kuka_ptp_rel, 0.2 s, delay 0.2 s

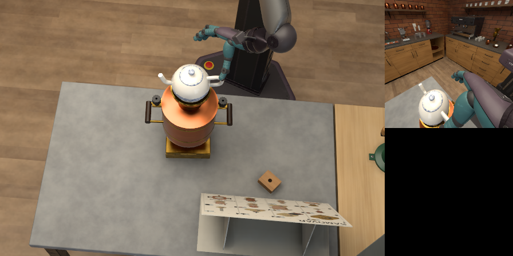R joints 0 39 33 104 120 -86 21, 488 16 1256, 47 -34 -82, -61 -79 -2, 96, tips 15 -24 116, 21 118 117, 4 119 118, -13 119 114, -28 114 95. Torso joints 976. Base. Camera 1280 304 2571, -40 -16 -90, -44 90 3

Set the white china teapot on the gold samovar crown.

PTP_REL {A1 -0.04, A2 -0.12, A3 0.07, A4 0.09, A5 0.12, A6 -0.06, A7 0.04}
